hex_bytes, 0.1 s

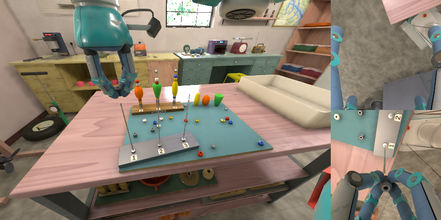R -98 96 214, 0 100 0, -31 0 -95, 11, tips 0 -13 123, 13 0 124, 0 12 124, -13 0 124. L -429 -63 117, 0 100 0, 85 0 53, 126, tips 0 73 123, 73 0 123, 0 -73 123, -73 0 123. Base. Head -32 34. Camera 340, 0 57 82, 100 0 0

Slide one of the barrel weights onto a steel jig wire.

7F57FD816800800800FFF800800800800800800800800800800800800800800800800800800000800800800800800800800800800800800800800800800800800
